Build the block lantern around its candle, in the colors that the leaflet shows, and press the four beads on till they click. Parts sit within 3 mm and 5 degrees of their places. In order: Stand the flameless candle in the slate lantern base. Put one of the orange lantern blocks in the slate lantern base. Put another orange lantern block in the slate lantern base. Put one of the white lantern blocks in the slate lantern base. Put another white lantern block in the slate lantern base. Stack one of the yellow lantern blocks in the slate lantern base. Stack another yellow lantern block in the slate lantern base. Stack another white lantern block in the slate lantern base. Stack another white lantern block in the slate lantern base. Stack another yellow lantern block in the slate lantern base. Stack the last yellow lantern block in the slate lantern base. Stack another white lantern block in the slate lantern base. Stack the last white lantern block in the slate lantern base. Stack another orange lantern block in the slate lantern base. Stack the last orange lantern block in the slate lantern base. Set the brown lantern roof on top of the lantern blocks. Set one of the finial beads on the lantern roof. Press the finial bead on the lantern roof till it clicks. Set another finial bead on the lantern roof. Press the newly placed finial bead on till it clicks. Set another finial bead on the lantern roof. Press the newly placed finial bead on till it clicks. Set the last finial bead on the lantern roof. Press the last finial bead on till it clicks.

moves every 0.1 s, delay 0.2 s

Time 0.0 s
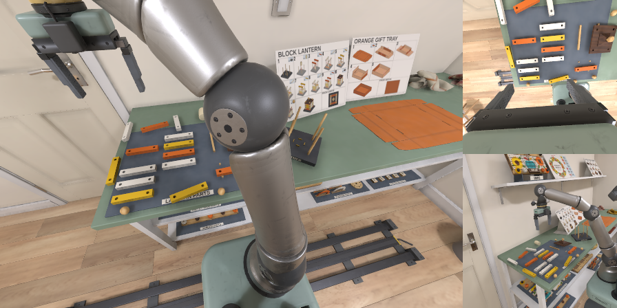C549 R432540330500600500597500522110e501525291

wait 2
R500501500e502496499
Re504491497
Re505488496
Re506485496
Re507482495
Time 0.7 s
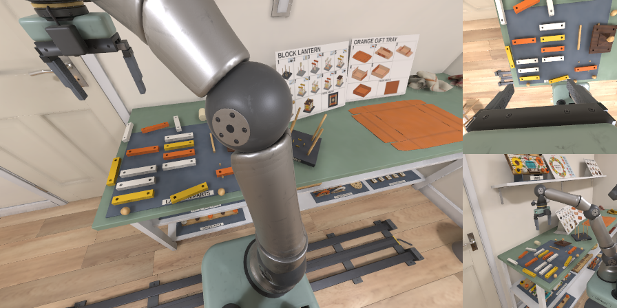C549 R432542330500600500597500522110e502524290

Re507480494
Re507479495
Re507478495
Re506477495
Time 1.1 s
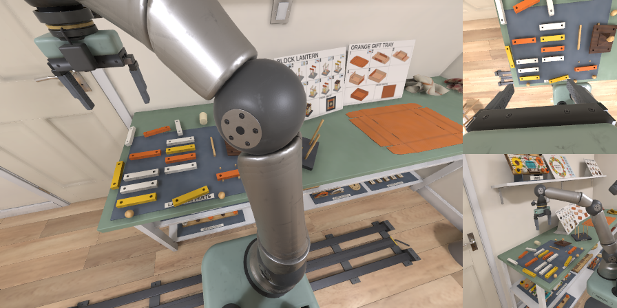C549 R432549330500600500597500522110e505522287

Re505477495
Re505478495
Re504479496
Re503479497
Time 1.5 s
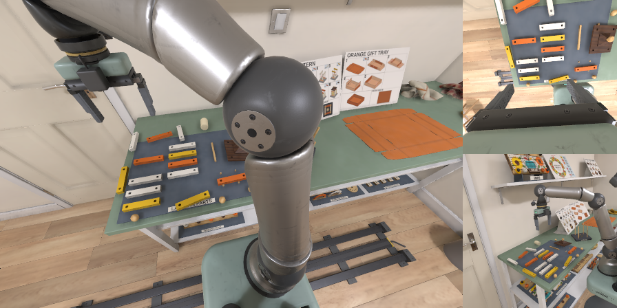C549 R432558330500600500597500522110e508521285

Re503480498
Re502482498
R500499500e502485498
Re501488499
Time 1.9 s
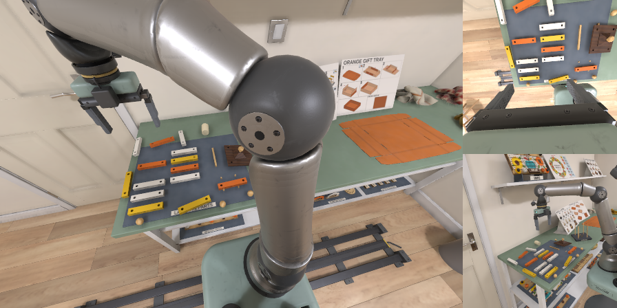C549 R432567330500600500597500522110e509521284

hold
Re501494499
hold
hold
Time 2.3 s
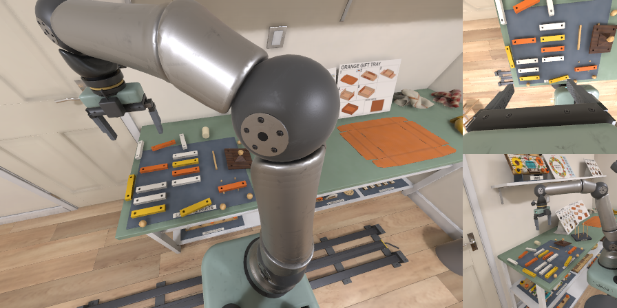C549 R432571330500600500597500522110e509521284

hold
hold
R503504508500500500460
R506511518500500500460
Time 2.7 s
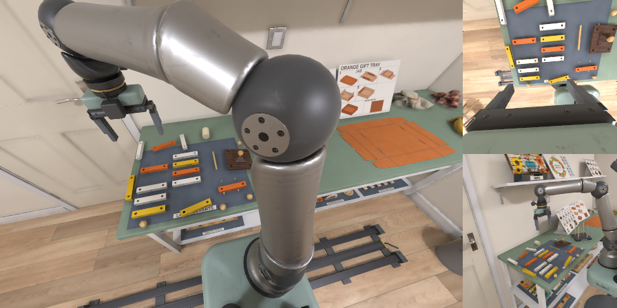C549 R432572330500600500597500522110e509521284

R511520532500500500460
R515526543500500500476
R518530550500501500500
R518531551
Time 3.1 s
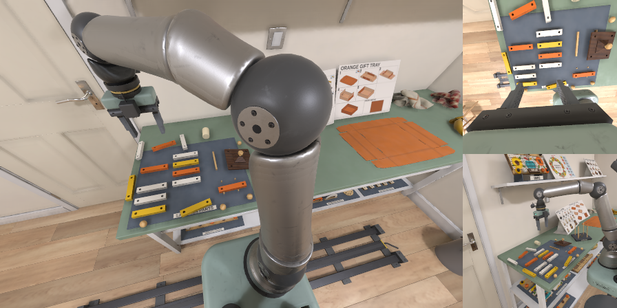C549 R437580344500600500597500522054e509523289

R518531551
R517531550
R518531550
R518531551
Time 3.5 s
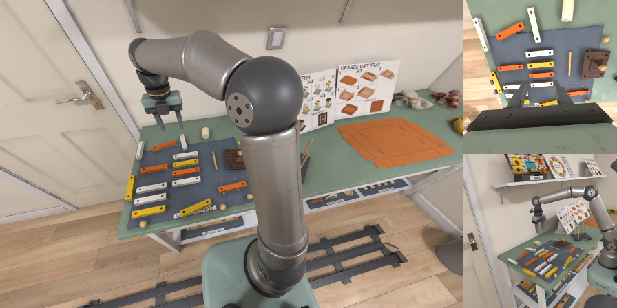C549 R445594366500600500598500522054e507527301

R518531551
R517531550500501500500
R518531550
R517531550
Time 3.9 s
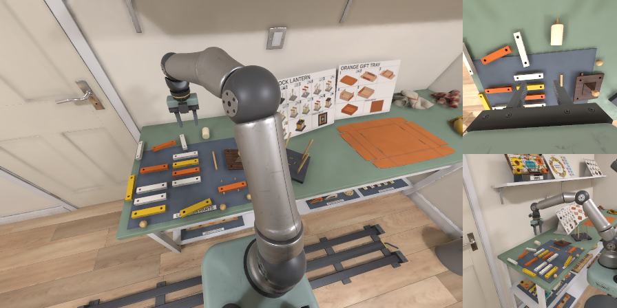C549 R453608389500600499598500521054e505536317

R516532548
R514534542
R510530526
R503522510
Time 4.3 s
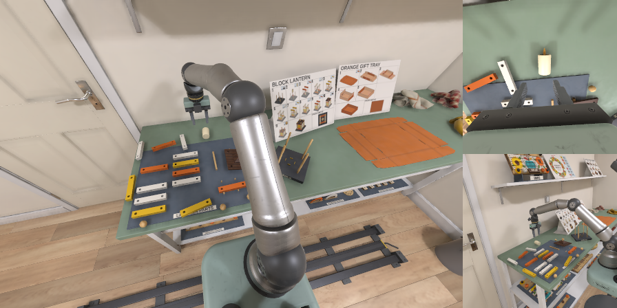C549 R460623410500600499598500521054e503550332

R500511502
hold
hold
hold
